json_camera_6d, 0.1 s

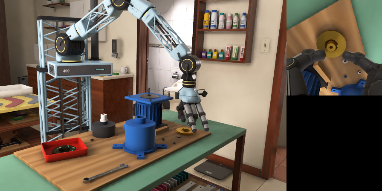R 204 131 1243, -3 98 20, 33 20 -92, 38, tips 0 -32 158, 30 124 157, 0 29 160, -30 125 157. Base. Camera 1240, 2 -98 -21
{"arm": {"position": [0.204, 0.131, 1.243], "rotation": [0.945, -0.042, 0.324, 0.325, 0.202, -0.924], "gripper": 0.038, "thumb": [0.000, -0.032, 0.158], "index": [0.030, 0.124, 0.157], "middle": [0.000, 0.029, 0.160], "ring": [-0.030, 0.125, 0.157]}, "base": [0.000, 0.000, 0.000]}

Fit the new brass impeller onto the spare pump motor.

{"arm": {"position": [0.208, 0.132, 1.252], "rotation": [0.949, -0.042, 0.314, 0.316, 0.202, -0.927], "gripper": 0.038, "thumb": [0.000, -0.033, 0.158], "index": [0.030, 0.124, 0.157], "middle": [0.000, 0.029, 0.160], "ring": [-0.030, 0.125, 0.157]}, "base": [0.000, 0.000, 0.000]}
